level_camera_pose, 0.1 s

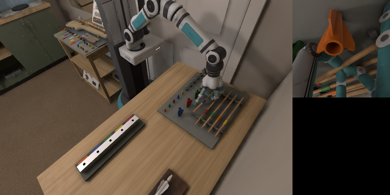R 290 687 549, 5 98 -19, 72 -17 -67, 4, tips 0 -11 132, 100 -33 139, 6 8 132, -6 8 131, -101 -33 140. Base. Camera 718, -9 76 64, 99 11 0
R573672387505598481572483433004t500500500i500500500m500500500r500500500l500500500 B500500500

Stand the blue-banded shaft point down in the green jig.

R572669387504598480572483433000t500515487i499500500m492488489r508488490
